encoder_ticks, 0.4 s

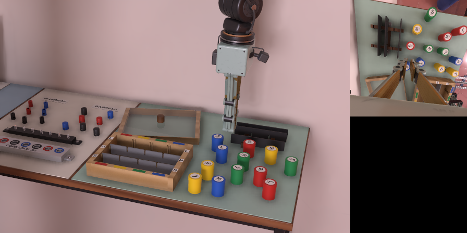R joints -40 51 94 0 37 50, 672 530 96, -2 -1 -100, -18 -98 2, 12. Torso joints 166. Base. Camera 677 -788 740, -11 89 -43, 99 13 2
1598,2623,3117,2048,2467,2613,12,166,0,0,2048

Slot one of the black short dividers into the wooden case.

1615,2681,2977,2044,2533,2599,12,166,0,0,2048
